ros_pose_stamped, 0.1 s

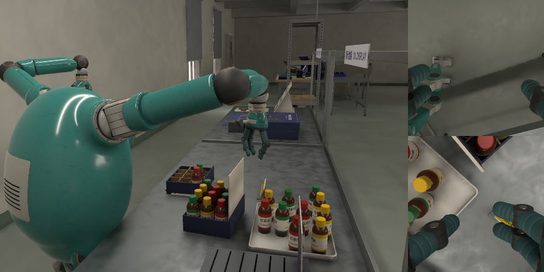R 422 -422 215, -1 1 -100, 29 96 0, 32, tips 0 -25 145, 12 24 147, -12 24 147. L 296 483 287, -1 0 -100, 100 9 -1, 90, tips 0 54 146, 12 -53 147, -12 -53 147. Base. Camera -538 -1036 558, 72 65 -24, 66 -75 -2
right_pose: {position: {x: 0.4221, y: -0.4216, z: 0.2153}, orientation: {x: -0.145, y: -0.989, z: -0.003, w: 0.004}}
right_gripper: {position: 0.0325}
right_thumb: {thumb_x: 0.0000, thumb_y: -0.0252, thumb_z: 0.1453}
right_index: {index_x: 0.0115, index_y: 0.0244, index_z: 0.1467}
right_middle: {middle_x: -0.0115, middle_y: 0.0244, middle_z: 0.1465}
left_pose: {position: {x: 0.2957, y: 0.4832, z: 0.2866}, orientation: {x: -0.674, y: -0.738, z: 0.002, w: 0.002}}
left_gripper: {position: 0.0901}
left_thumb: {thumb_x: 0.0000, thumb_y: 0.0544, thumb_z: 0.1456}
left_index: {index_x: 0.0115, index_y: -0.0527, index_z: 0.1469}
left_middle: {middle_x: -0.0115, middle_y: -0.0529, middle_z: 0.1467}
base: {forward: 0.0000, left: 0.0000, turn_left: 0.000}

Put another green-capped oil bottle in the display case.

right_pose: {position: {x: 0.4193, y: -0.4728, z: 0.1943}, orientation: {x: -0.146, y: -0.989, z: 0.000, w: 0.003}}
right_gripper: {position: 0.0327}
right_thumb: {thumb_x: 0.0000, thumb_y: -0.0256, thumb_z: 0.1452}
right_index: {index_x: 0.0115, index_y: 0.0248, index_z: 0.1467}
right_middle: {middle_x: -0.0115, middle_y: 0.0245, middle_z: 0.1465}
left_pose: {position: {x: 0.2957, y: 0.4831, z: 0.2870}, orientation: {x: -0.674, y: -0.738, z: 0.002, w: 0.002}}
base: {forward: 0.0001, left: 0.0002, turn_left: 0.000}
